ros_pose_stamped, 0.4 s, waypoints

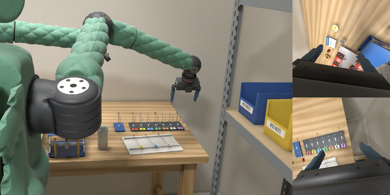R 903 -662 171, 38 5 -92, 13 -99 0, 110. L 831 -166 270, 21 35 -91, -92 -24 -31, 110. Camera -747 -374 711, 95 -6 -31, -4 -100 5
right_pose: {position: {x: 0.9025, y: -0.6622, z: 0.1713}, orientation: {x: -0.979, y: -0.064, z: -0.195, w: 0.013}}
right_gripper: {position: 0.1099}
left_pose: {position: {x: 0.8311, y: -0.1658, z: 0.2698}, orientation: {x: -0.788, y: 0.578, z: 0.017, w: 0.210}}
left_gripper: {position: 0.1100}

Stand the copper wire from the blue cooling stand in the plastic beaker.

right_pose: {position: {x: 0.9024, y: -0.6623, z: 0.1714}, orientation: {x: -0.979, y: -0.064, z: -0.195, w: 0.013}}
left_pose: {position: {x: 0.8382, y: -0.2155, z: 0.2329}, orientation: {x: -0.633, y: 0.727, z: 0.021, w: 0.265}}
